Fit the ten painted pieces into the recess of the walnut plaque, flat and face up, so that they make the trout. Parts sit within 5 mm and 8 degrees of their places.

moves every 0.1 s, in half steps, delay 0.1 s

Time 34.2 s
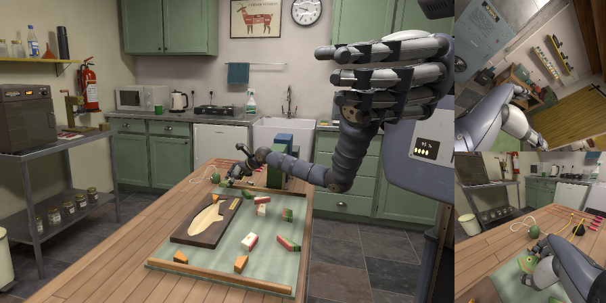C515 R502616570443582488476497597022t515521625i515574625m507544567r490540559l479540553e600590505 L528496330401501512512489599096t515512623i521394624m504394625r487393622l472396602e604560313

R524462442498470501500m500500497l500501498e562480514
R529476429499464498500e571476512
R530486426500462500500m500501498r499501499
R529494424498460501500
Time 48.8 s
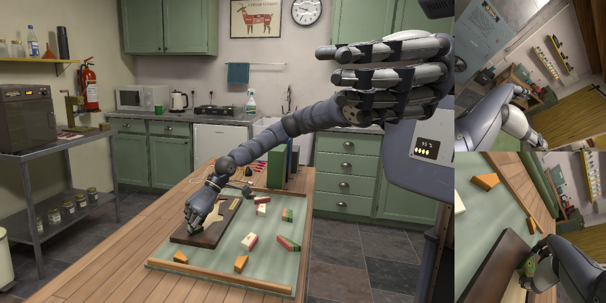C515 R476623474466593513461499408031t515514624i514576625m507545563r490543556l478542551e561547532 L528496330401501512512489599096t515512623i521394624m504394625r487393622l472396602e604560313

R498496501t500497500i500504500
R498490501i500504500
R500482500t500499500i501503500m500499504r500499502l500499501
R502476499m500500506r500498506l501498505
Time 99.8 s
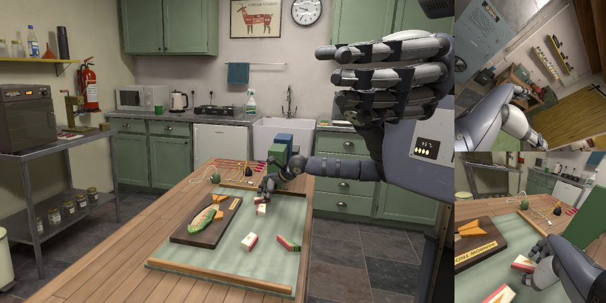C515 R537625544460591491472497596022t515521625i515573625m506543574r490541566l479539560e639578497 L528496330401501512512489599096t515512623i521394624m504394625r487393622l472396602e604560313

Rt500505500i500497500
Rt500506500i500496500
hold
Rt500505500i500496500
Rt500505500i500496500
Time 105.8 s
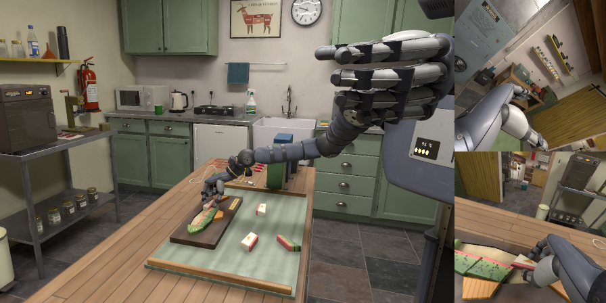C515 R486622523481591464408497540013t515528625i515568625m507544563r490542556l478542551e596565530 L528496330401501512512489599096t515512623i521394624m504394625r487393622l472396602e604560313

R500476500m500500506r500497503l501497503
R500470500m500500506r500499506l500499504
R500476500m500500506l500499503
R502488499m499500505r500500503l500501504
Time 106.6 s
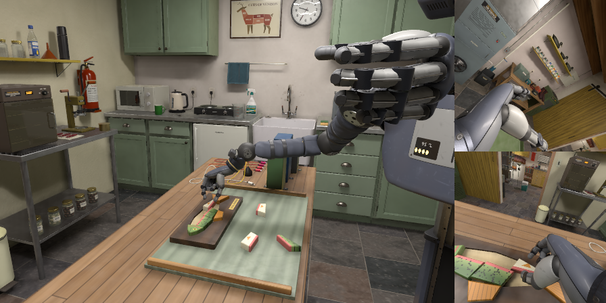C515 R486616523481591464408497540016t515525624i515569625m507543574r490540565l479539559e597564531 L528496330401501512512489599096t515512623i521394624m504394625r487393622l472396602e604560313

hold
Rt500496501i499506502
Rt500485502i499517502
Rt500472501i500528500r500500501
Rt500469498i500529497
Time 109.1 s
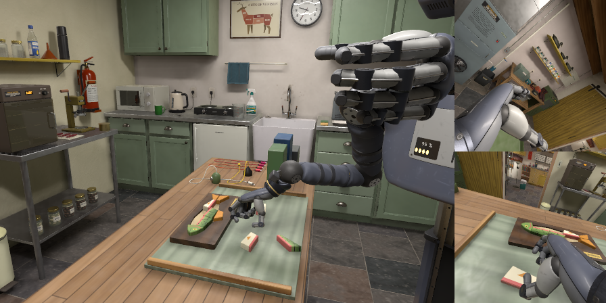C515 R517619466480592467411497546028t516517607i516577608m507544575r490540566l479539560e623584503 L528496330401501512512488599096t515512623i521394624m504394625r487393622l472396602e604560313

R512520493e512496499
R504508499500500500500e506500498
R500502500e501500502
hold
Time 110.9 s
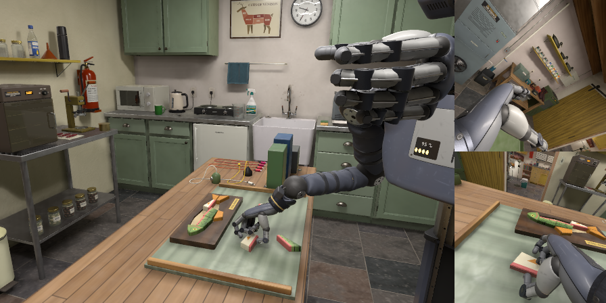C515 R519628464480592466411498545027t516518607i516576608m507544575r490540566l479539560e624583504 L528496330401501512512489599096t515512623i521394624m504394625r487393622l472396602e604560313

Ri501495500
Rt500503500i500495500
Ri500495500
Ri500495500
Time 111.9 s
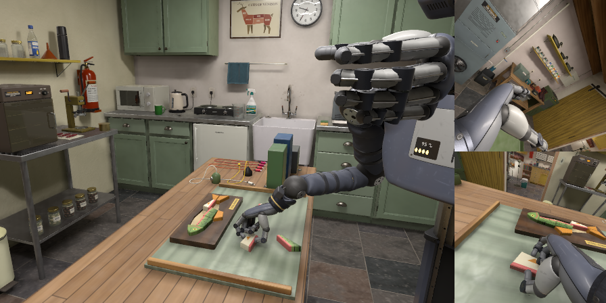C515 R519628464480592466411498545017t517524607i517569608m507544572r490540563l479539557e624583504 L528496330401501512512489599096t515512623i521394624m504394625r487393622l472396602e604560313

R500480500t500501499i500496498m500500497r500500497
R500472500i500496499m500500497r500500497l500500498
R495464506r500501498l500501498
R485454516l500501499
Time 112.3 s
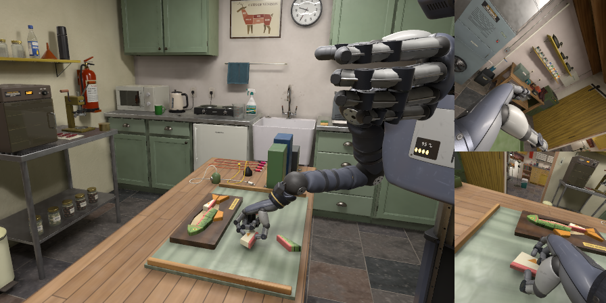C515 R519623464480592466411498546018t517523607i517569608m507544568r490540561l479540555e623583506 L528496330401501512512489599096t515512623i521394624m504394625r487393622l472396602e604560313

R468456534500496500500
R446466555500494500500e445472563
R432478570500494500500e437466566
R427488576500494500500e438464558
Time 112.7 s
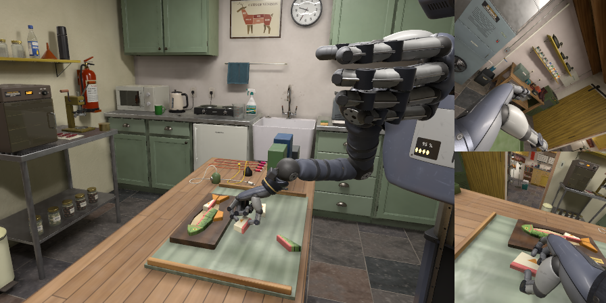C515 R510614473481592466410497543018t517523607i517568608m507544568r490541560l479541554e612577517 L528496330401501512512489599096t515512623i521394624m504394625r487393622l472396602e604560313

R427496576500492500500e442464550
R429498575501492502500e443462544
R429498575501494502500e442462540
R427498576500494500500e441460534
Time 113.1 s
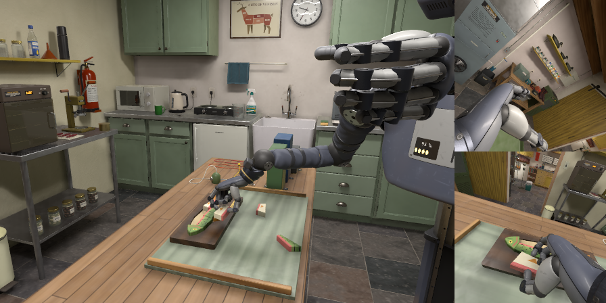C515 R492614492483592465407497537018t517523607i517568608m507544568r490541560l479541554e599569527 L528496330401501512512489599096t515512623i521394624m504394625r487393622l472396602e604560313

R432502573500494500500t499502499i501495498e441462528
R439506562500496500500t499503499m500500499r499501499l500500499e447466522
R457512546501496502500i501494498m500501498r499501498
R476518525501498502500t499504498i501494497m500500497l500501498
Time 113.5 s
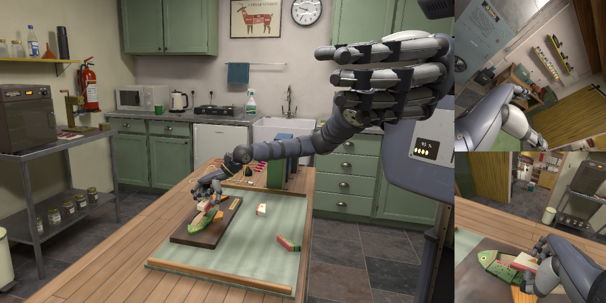C515 R478615505485592464406498533018t517523607i517568608m507544567r490542559l478541553e587561532 L528496330401501512512489599096t515512623i521394624m504394625r487393622l472396602e604560313

R493520510m500500497r500501498
R498512501t500503499i501494498m500501498r500501498
R502506499t500502499i501496499m500501500r500500499
Rt500501499m500500502r500499501l501499501
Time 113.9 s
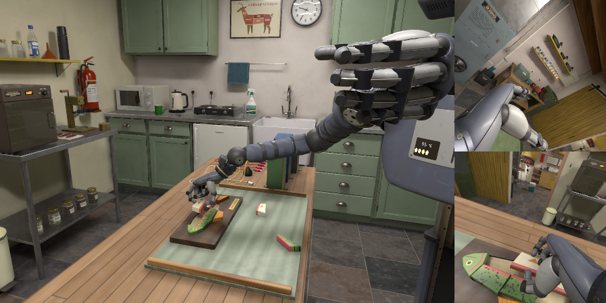C515 R477618506485592464406497533018t517523607i517568608m507545564r490543557l478542552e586562532 L528496330401501512512489599096t515512623i521394624m504394625r487393622l472396602e604560313

Rm500499503r500499502l501499502
Rr500500502
hold
R500502500
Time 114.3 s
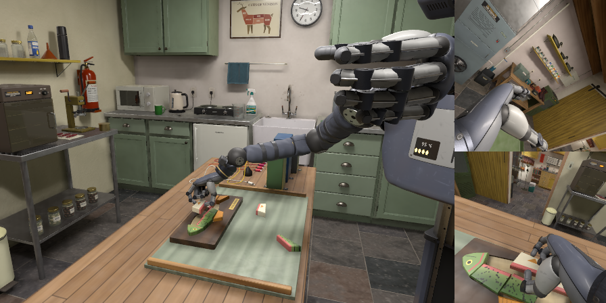C515 R477618506485592464406497533018t517523607i518568608m507544567r490542559l479541554e586562532 L528496330401501512512489599096t515512623i521394624m504394625r487393622l472396602e604560313

R501506502497502500500
R500510503496502501500
R500514500m500500501r500499501l500499501
R504514499
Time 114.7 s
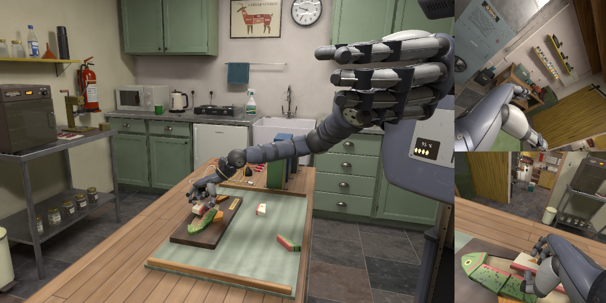C515 R477620506484591462406498534018t517523607i518568608m507544567r490542560l479540554e586563531 L528496330401501512512489599096t515512623i521394624m504394625r487393622l472396602e604560313

R510510500
R512504499
R509502498
R507504500
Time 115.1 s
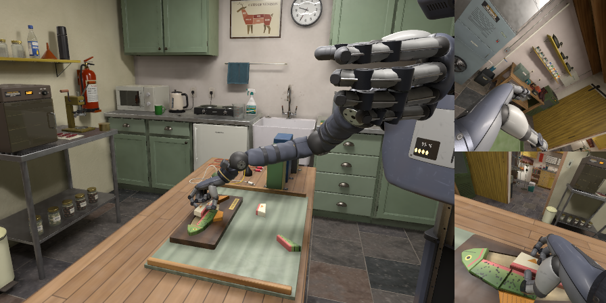C515 R479622506484591463406497534018t517523607i518568608m507544568r490541560l478540555e588564531 L528496330401501512512489599096t515512623i521394624m504394625r487393622l472396602e604560313

R503506500
R500508500
R502508499
R502504499
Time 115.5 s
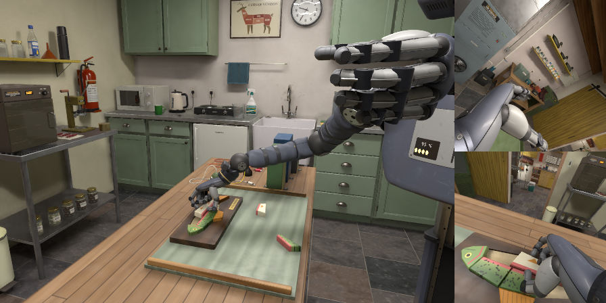C515 R479623506484591462406498534018t517523607i518568608m507544568r490541560l478540555e588564530 L528496330401501512512489599096t515512623i521394624m504394625r487393622l472396602e604560313

hold
hold
Ri500498499
Rt500499500i500499500
Rt500498500i500501500
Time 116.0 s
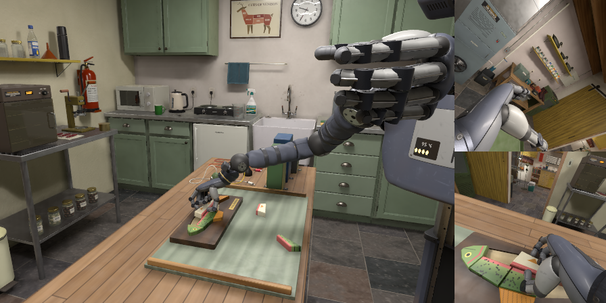C515 R479623506484591462406498534018t517524606i517569608m507544568r490541560l478540555e588564530 L528496330401501512512489599096t515512623i521394624m504394625r487393622l472396602e604560313

Rt500497500i500503500
Rt500495501i500505500
R500500500
Rt499497501i500502500
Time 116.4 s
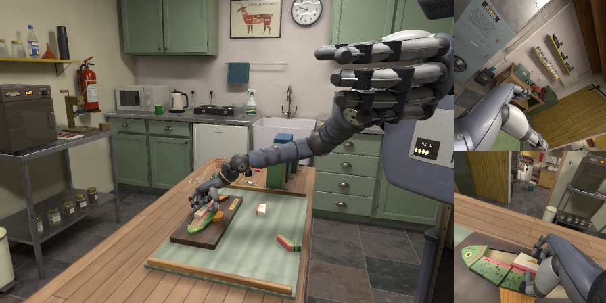C515 R480623506484591462406498534023t517520607i517572608m507544568r490541560l478540555e588564530 L528496330401501512512489599096t515512623i521394624m504394625r487393622l472396602e604560313

Rt499498500
R500496500
R500484500t499498500
R500470500t499500500i500501500m500500501r500500501l500500501
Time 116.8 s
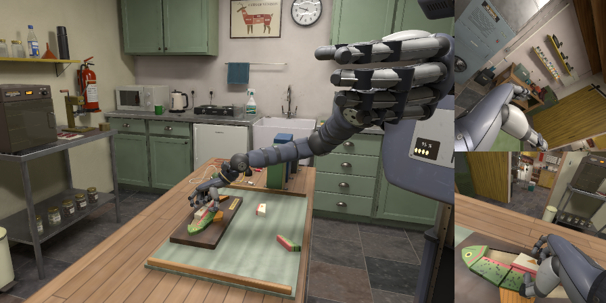C515 R479621506484591462406498534026t516517607i517574608m507544568r490541560l478540555e588564531 L528496330401501512512489599096t515512623i521394624m504394625r487393622l472396602e604560313

R500460500t500502500i499501500m500500504r500500502l500500502
R500462500i499500499m500500505l501499504
R500476500m500500504r500500502l501499503
R500490500m500500503r500500502l500500502
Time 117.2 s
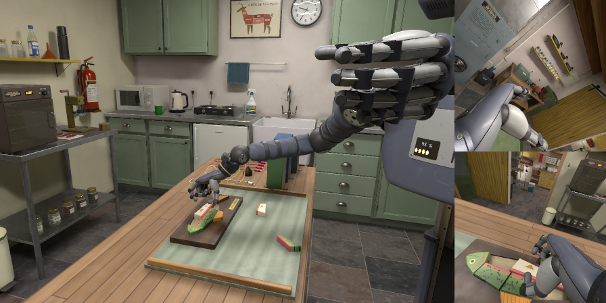C515 R479615506484591462406498534024t516519607i516574608m507544572r490541563l479539558e589562532 L528496330401501512512489599096t515512623i521394624m504394625r487393622l472396602e604560313

Rr500500502l500500501
Rr500500502
Rr500500502
hold
R502496499500502500500t500498500i500502500
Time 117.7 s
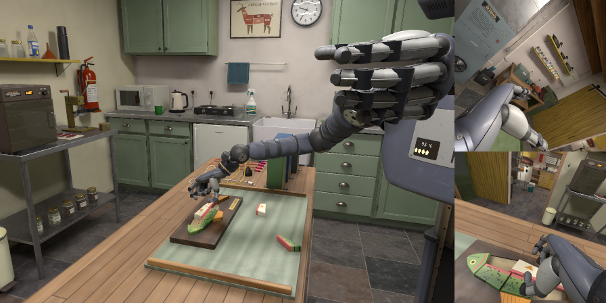C515 R479614506484591463406498534024t516520607i516574608m507544574r490541566l478539559e589562532 L528496330401501512512489599096t515512623i521394624m504394625r487393622l472396602e604560313

R504492499500506500500
R511490502500512500500
R517490503500520500500
R521492505500530500500
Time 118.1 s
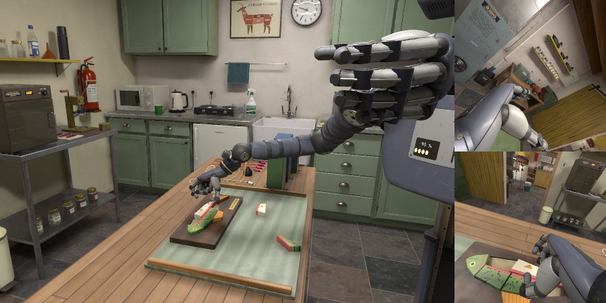C515 R482612507480591465411498545026t516518607i516576608m507544574r490541566l478539559e592565530 L528496330401501512512489599096t515512623i521394624m504394625r487393622l472396602e604560313

R524496505500536500500
R525500504500536500500
R525500504500536500500e522538466
R525500504502538499500e518536467
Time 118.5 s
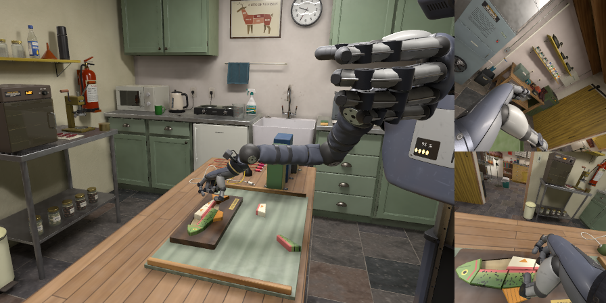C515 R487612509471591472427498568027t516518607i516576608m507544574r490541566l478539559e598574523 L528496330401501512512489599096t515512623i521394624m504394625r487393622l472396602e604560313

R527500503502538499500e514536465
R527500503500538500500
R525500504500536500500
R525502504500536500500
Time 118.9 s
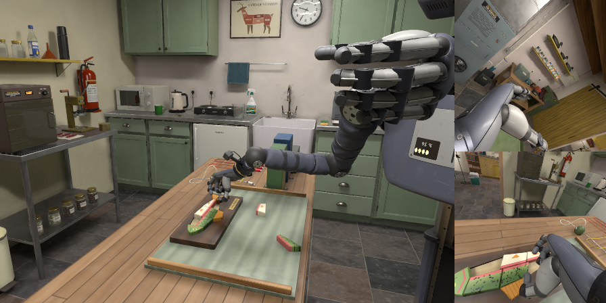C515 R492612510464591480446497584027t516518607i516576608m507544574r490541566l478539559e601582515 L528496330401501512512489599096t515512623i521394624m504394625r487393622l472396602e604560313

R525502504502538499500
R525500504502538499500e493524468
R525500504499536498500e491520472
R524500505499536498500e489522468
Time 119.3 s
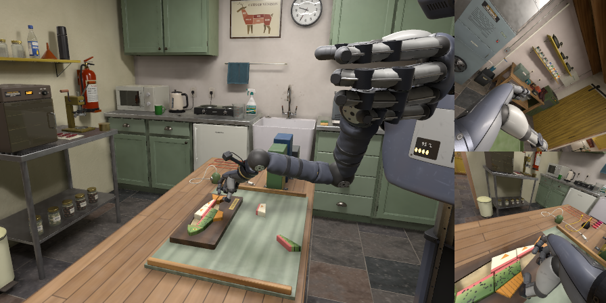C515 R498612511460592492476498597027t516518607i516576608m507544574r490541566l478539559e601588507 L528496330401501512512489599096t515512623i521394624m504394625r487393622l472396602e604560313

R522500503500538500500e486522468
R524500502502538499500
R524502502502538499500
R524500505500538500500
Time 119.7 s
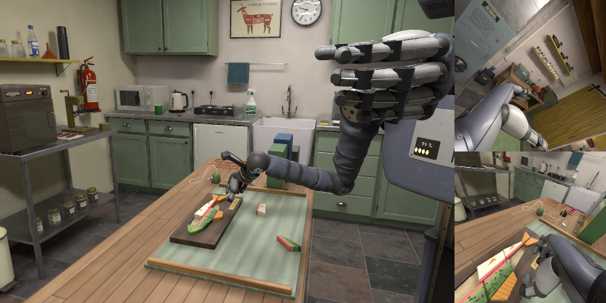C515 R503612513460592503501497600027t516518607i516576608m507544574r490541566l478539559e598593500 L528496330401501512512489599096t515512623i521394624m504394625r487393622l472396602e604560313

R524500505499536498500
R524500505499536498500
R522502503500538500500e478512477
R522502503502538499500e478514467
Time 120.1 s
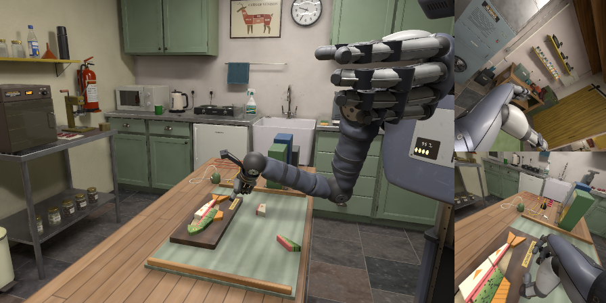C515 R508612514463592515533498594027t516518607i516576608m507544574r490541566l478539559e594596493 L528496330401501512512489599096t515512623i521394624m504394625r487393622l472396602e604560313

R524498505502538499500e474522442
R524500505500538500500e474520437
R522500503499536498500e474514447
R521498505500536500500e468512437
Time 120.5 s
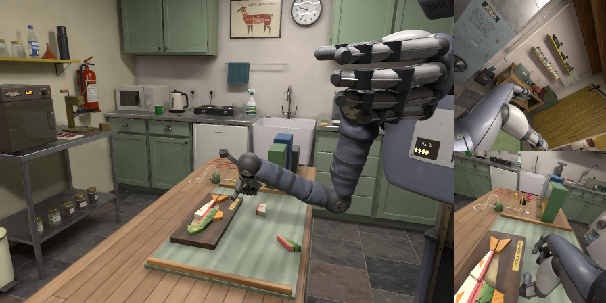C515 R513612515468592524555498584027t516518607i516576608m507544574r490541566l478539559e589600481 L528496330401501512512488599096t515512623i521394624m504394625r487393622l472396602e604560313

R522500506500538500500e463512420
R524502505500538500500e459508418
R522502503502538499500e458502426
R522500503502538499500e457496435
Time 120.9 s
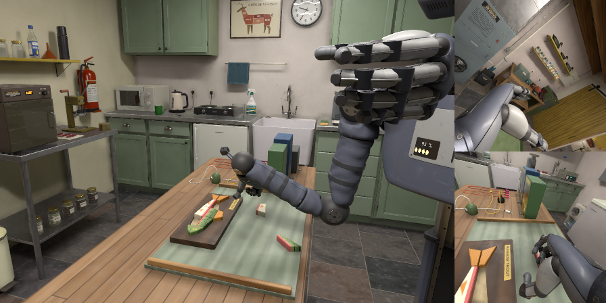C515 R518612517476592532576498564027t516518607i516576608m507544574r490541566l478539559e581602464 L528496330401501512512489599096t515512623i521394624m504394625r487393622l472396602e604560313

R524500505499538498500e456490443
R522500506499538498500e454488452
R522500506502538499500e454486457
R522502506502538499500e454484462
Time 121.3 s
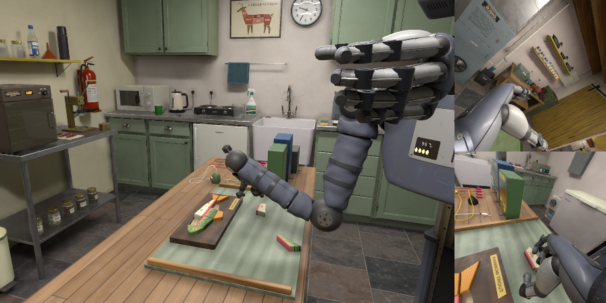C515 R524612519488592537593497536027t516518607i516576608m507544574r490541566l478539559e571599453 L528496330401501512512489599096t515512623i521394624m504394625r487393622l472396602e604560313

R522502506500536500500e451478464
R522504506500536500500e448474464
R522506506500538500500e445470466
R522508506500538500500e443468473
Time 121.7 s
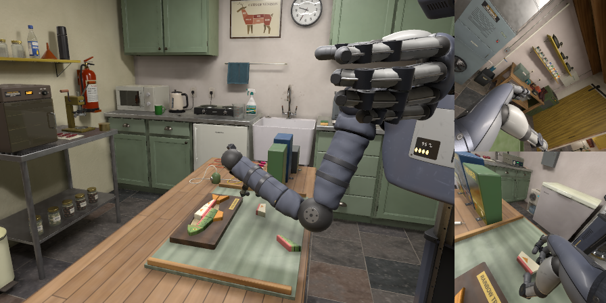C515 R530613520499592539600498509027t516518607i516576608m507544574r490541566l478539559e560593445 L528496330401501512512489599096t515512623i521394624m504394625r487393622l472396602e604560313

R520510507500538500500e443466480
R519516506502536499500e448466486
R519522506502532499500e455470493
R516528505500524500500e466476498
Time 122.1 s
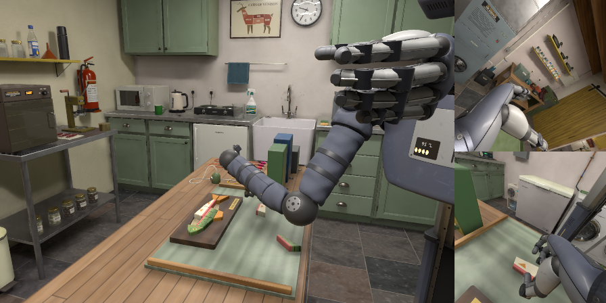C515 R534618522509592538599497483027t516518607i516576608m507544574r490541566l478539559e549586441 L528496330401501512512489599096t515512623i521394624m504394625r487393622l472396602e604560313

R510532503500514500500e475480493
R503526500500506500500e481484491
R500514500e487488492
R500506500e494492495
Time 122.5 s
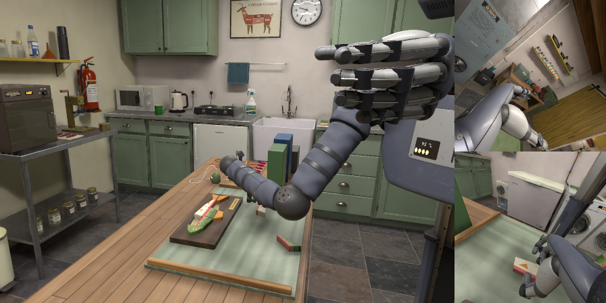C515 R535622522511592538598497479027t516518607i516576608m507544574r490541566l478539559e544583440 L528496330401501512512489599096t515512623i521394624m504394625r487393622l472396602e604560313

Re498496497
hold
hold
hold
R500508500
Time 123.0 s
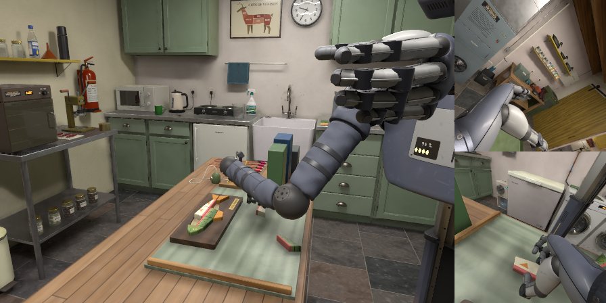C515 R535623522511592538598497479027t516518607i516576608m507544574r490541566l478539559e544582439 L528496330401501512512489599096t515512623i521394624m504394625r487393622l472396602e604560313

R500518500e496496495
R500520500500498500500e491490492
R499518498e492490493
R502514499e496496498
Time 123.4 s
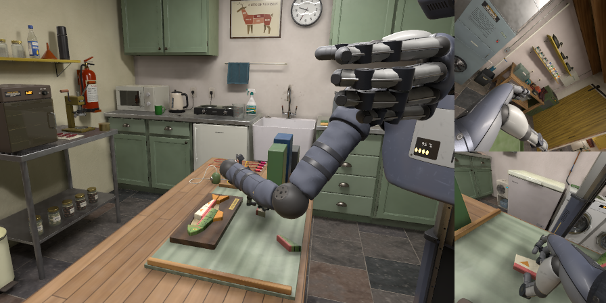C515 R535626522510592538598497480027t516518607i516576608m507544574r490541566l478539559e543581438 L528496330401501512512489599096t515512623i521394624m504394625r487393622l472396602e604560313

R500510500
R500504500
hold
hold
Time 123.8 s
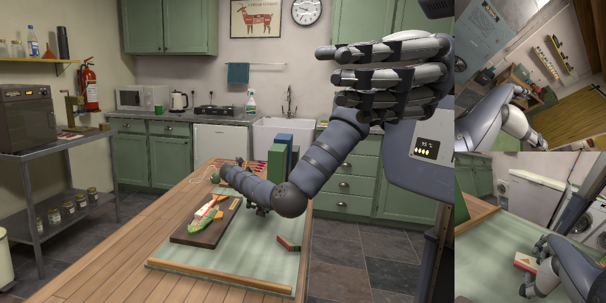C515 R535628522510592538598497480027t516518607i516576608m507544574r490541566l478539559e543581438 L528496330401501512512489599096t515512623i521394624m504394625r487393622l472396602e604560313

hold
Rt500505500i500495500
hold
Ri501495500
Ri501495500
Ri501495500
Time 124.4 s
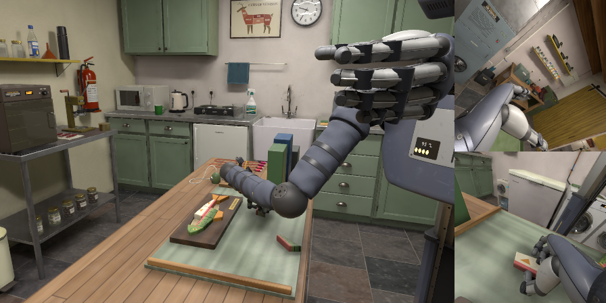C515 R535628522510592538598497480019t516523607i517569608m507544574r490541566l478539559e543581438 L528496330401501512512489599096t515512623i521394624m504394625r487393622l472396602e604560313

Rt500498500i500495500
Rt500496500i500495500
Rt500502499i500499499
Ri500499499m500500497r500500498l500501498
